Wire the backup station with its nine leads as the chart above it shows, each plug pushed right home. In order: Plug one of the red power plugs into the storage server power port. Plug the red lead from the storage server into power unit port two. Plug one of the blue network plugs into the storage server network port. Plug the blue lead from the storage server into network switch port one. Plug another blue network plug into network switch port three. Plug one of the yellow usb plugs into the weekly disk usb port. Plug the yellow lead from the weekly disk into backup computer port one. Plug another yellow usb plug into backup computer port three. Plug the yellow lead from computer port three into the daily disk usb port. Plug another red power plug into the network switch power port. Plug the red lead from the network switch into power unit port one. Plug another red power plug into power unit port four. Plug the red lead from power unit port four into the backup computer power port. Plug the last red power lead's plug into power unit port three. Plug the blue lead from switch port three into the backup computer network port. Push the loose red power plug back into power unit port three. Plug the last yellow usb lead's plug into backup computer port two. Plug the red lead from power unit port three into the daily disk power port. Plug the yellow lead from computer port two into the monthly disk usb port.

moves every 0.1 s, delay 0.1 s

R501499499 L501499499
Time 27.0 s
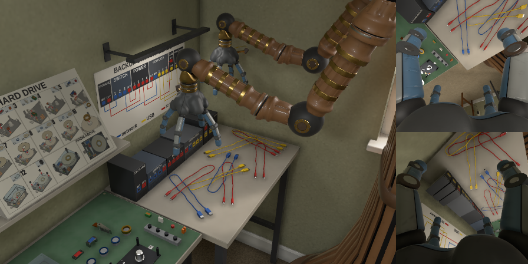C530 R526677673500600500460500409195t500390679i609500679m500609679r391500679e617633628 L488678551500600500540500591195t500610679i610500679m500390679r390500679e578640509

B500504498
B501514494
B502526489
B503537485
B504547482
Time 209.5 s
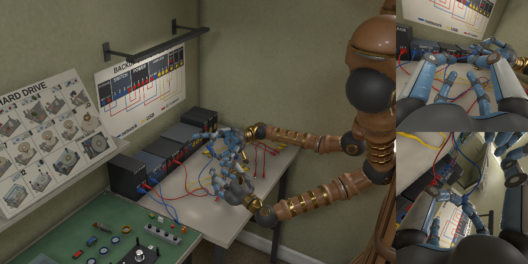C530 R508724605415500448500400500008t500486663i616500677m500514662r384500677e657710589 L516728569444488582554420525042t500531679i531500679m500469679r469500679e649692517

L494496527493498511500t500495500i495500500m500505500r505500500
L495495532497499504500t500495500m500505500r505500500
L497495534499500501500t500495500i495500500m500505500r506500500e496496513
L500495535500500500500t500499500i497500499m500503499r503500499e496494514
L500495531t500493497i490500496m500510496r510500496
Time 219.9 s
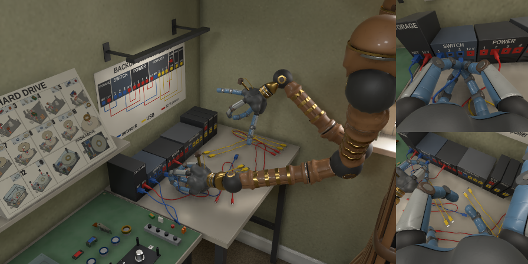C530 R533702632426567505552552568029t500476663i646500657m500524662r357500660e659711582 L470744581415523548525439575001t500510678i515500675m502489678r494498676e626694528

hold
hold
L501499499
hold
L502498498
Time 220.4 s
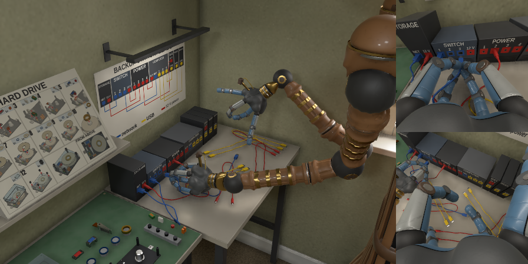C530 R533702632426567505552552568029t500476663i646500657m500524662r357500660e659711582 L470744581415523548525439575001t500510678i515500675m502489678r494498676e626694528

hold
hold
hold
L497499501499498502500
L494499503499496504500
L494499504499497503500
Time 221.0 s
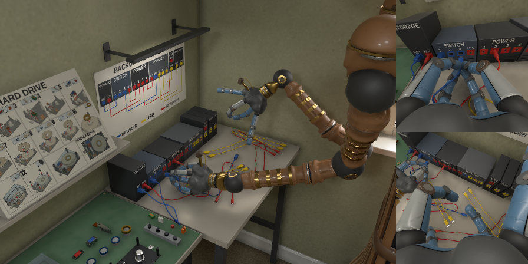C530 R533702632426567505552552568029t500476663i646500657m500524662r357500660e659711582 L469744582414522546525440576001t500510678i515500675m502489678r494498676e625696524

L496500502500498502500t500487492i488500493m498520487r516502490
L498500501500499501500t500489493i490500494m498517489r513502491
hold
hold
hold
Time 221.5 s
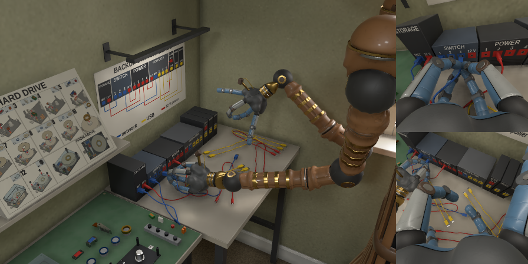C530 R533702632426567505552552568029t500476663i646500657m500524662r357500660e659711582 L467744583412520543524441577000t500509678i515500675m501490678r494498676e624698521

hold
L500499500
L500498501
L499498502501499501500
L498499502
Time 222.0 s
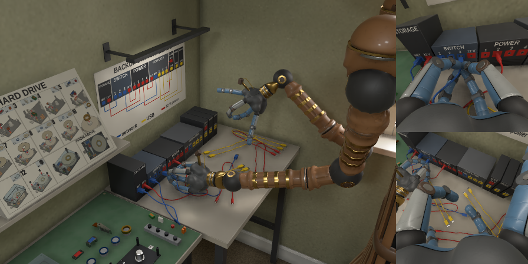C530 R533702632426567505552552568029t500476663i646500657m500524662r357500660e659711582 L467744584412520543524441577000t500509678i515500675m501490678r494498676e623699519

L497500501500500500500t500488493i489500494m499518489r514502491
L495499502t500486492i487500493m499520487r517502489
L494499503t500485491i484500491m499523485r519502487
L493499504t500484490i483501490m499524483r520502486
L491499505
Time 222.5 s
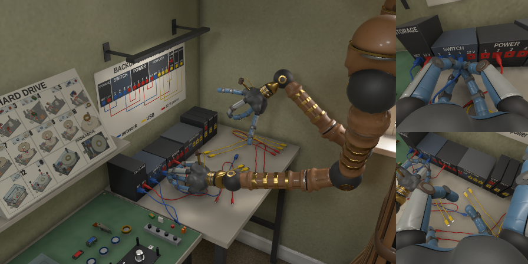C530 R533701632426567505552552568029t500476663i646500657m500524662r357500660e659711582 L467744584412519542524441577000t500509677i514499674m501489678r494498675e622699519

L489499505
L499500499
hold
L498500498
hold
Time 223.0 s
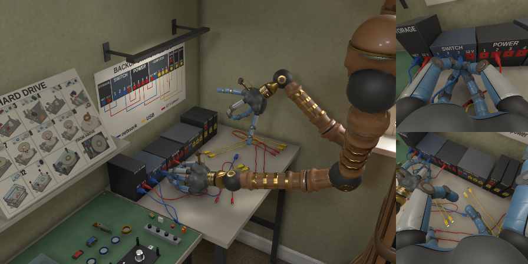C530 R533702633426567505552552568029t500476663i646500657m500524662r357500660e659711582 L467745585412519543524441577000t500508677i514499674m502489678r494498675e622699518

hold
hold
hold
hold
L502498496
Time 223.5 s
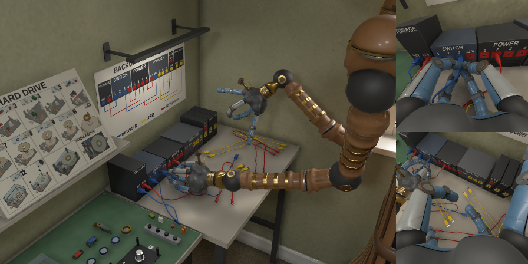C530 R533702632426567505552552568029t500476663i646500657m500524662r357500660e659711582 L467744584412519543524441577000t500509678i514499674m502489678r494497676e622699519

L506498494
L509499494t500487492i486501493m498521487r517502489
L509499494t500490494i490501495m498517490r513502492
L505498495t500489493
L502499498
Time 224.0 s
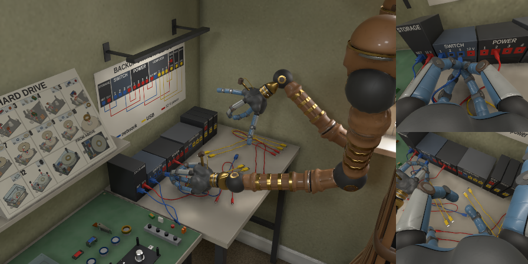C530 R533702632426567505552552568029t500476663i646500657m500524662r357500660e659711582 L470744582412519543524441577000t500509678i515500675m502490678r494499676e626699518

hold
hold
hold
hold
L500498499497501501500
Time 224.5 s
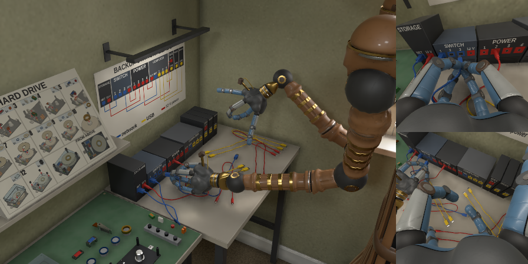C530 R533702632426567505552552568029t500476663i646500657m500524662r357500660e659711582 L470744582412519543524441577000t500509678i515500675m502490678r494499676e626699518

L499498499494502502500
L498499500491503503500
L497499500488503503500t500487492i487500493m498519488r516501490
L496498500488503503500i488500493m498518488r515501490
L497498501490503503500t500486491i486500492m498520486r517501488
